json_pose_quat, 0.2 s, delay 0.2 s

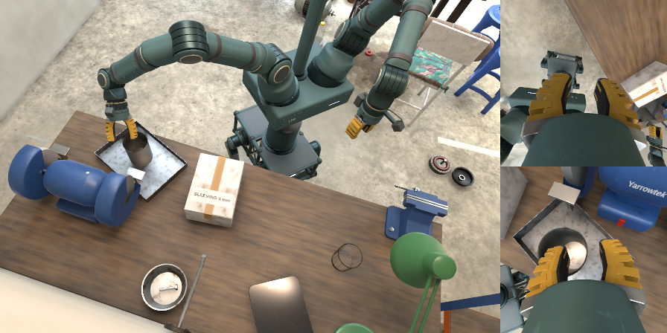R 34 -740 133, 64 -21 -74, -26 -96 6, 45. L 439 -95 324, 5 -8 -100, 6 -100 8, 36. Camera 748 -719 1124, -38 29 -88, 47 88 9
{"right": {"position": [0.034, -0.740, 0.133], "rotation": [0.072, 0.927, -0.111, 0.352], "gripper": 0.045}, "left": {"position": [0.439, -0.095, 0.324], "rotation": [0.039, 0.999, 0.029, 0.022], "gripper": 0.036}}

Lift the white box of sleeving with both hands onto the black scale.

{"right": {"position": [0.041, -0.723, 0.166], "rotation": [0.090, 0.950, -0.016, 0.300], "gripper": 0.044}, "left": {"position": [0.404, -0.185, 0.301], "rotation": [0.145, 0.981, 0.106, 0.068], "gripper": 0.035}}
